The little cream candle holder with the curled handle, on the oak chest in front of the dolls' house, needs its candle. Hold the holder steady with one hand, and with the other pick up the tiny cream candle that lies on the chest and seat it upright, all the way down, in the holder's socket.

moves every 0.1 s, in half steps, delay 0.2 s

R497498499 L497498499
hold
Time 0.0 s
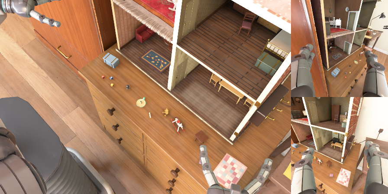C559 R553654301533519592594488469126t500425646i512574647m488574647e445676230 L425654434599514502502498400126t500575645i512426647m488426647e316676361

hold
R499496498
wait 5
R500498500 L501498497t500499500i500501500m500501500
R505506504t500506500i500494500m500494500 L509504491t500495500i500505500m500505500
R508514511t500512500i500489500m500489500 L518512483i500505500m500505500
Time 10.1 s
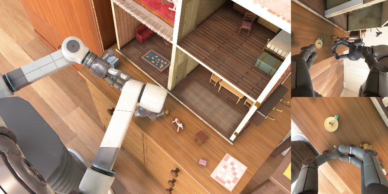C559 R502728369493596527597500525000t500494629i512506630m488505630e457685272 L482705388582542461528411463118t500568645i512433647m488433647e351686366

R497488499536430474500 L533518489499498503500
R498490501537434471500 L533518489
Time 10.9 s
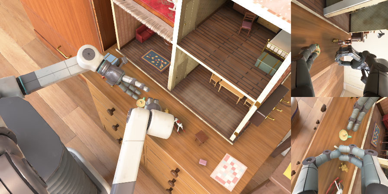C559 R501725371484577562519441578000t500494629i512506630m488505630e474678246 L495713385582543462529411464118t500568645i512433647m488433647e362686366

R495496507540450451500 L500510500
R495496507541454449500e531476481 L498506501
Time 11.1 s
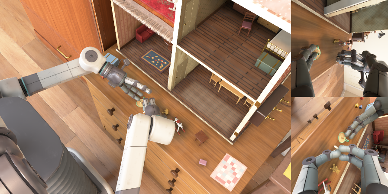C559 R500724372482570569491429570000t500494629i512506630m488505630e478675241 L496715385582543462529411464118t500568645i512433647m488433647e364685366

R495496507539460450500e529478487 L497502499
R494496510536466453500i500497499e529482496
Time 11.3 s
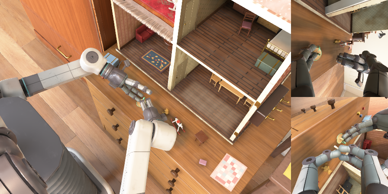C559 R500723373480562576466423554000t500494629i512506630m488505630e482672238 L496716385582543462529411464117t500568645i512433647m488434647e364685366

R492496518530472459500 Lm500496499
R486500528520480469500
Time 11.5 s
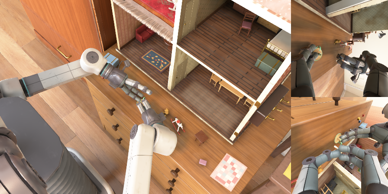C559 R499723374479554581444425536000t500494629i512506630m488505630e485669236 L496717385582543462529412464116t500568645i512433647m488436647e364685366

R482502542510490485500 Lm500495499
R482502546 Lm500494499
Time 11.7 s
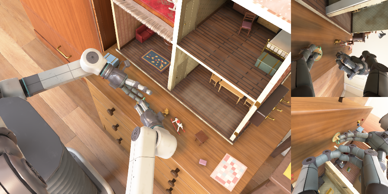C559 R499723376478548585430432520000t500494629i512506630m488505630e488668236 L496717385582543462529412464116t500568645i512433647m488436647e364685366

R486504537m500499499 Lm500494498
R490504528 Lm500493498
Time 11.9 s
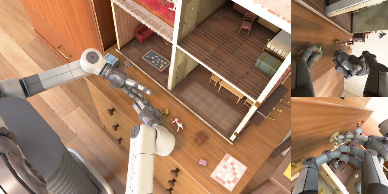C559 R497723380477545586425435514000t500494629i512506630m488505630e488669240 L496717385582543462529412464116t500568645i512433647m488436647e364685366

R493502520
R495500512 Lm500492498
